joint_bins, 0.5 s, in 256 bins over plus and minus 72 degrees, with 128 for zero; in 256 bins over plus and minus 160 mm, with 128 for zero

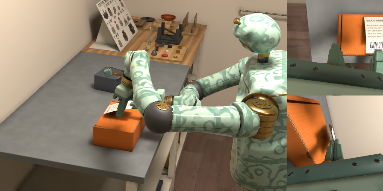R joints 68 10 -80 116 21 -123 27, 541 22 996, 98 4 -18, 18 1 98, 0. L joints 106 34 -80 99 121 -118 93, 558 147 1019, 26 1 -97, -18 -98 -6, 0. Torso joints 255. Base. Camera 132 1560 1781, 21 -88 -42, -96 -26 5

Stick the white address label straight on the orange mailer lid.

123 129 122 126 120 130 132 0 123 95 129 83 114 135 129 0 129 128 128 128
